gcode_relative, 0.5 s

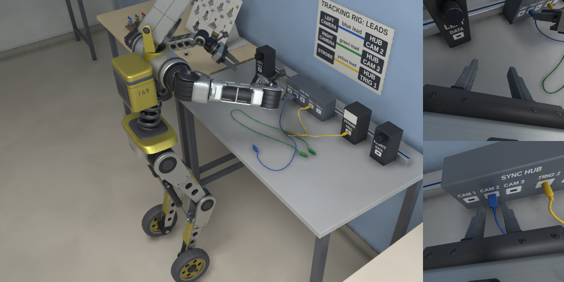R 592 -135 64, 79 0 -61, 1 -100 0, 30. L 485 141 129, 57 -48 -67, -64 -77 0, 54. Base. Camera -527 -1461 1226, 36 68 -64, 86 -51 -6

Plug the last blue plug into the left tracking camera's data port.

T1 G91 G1 X-25.5 Y-0.9 Z30.1
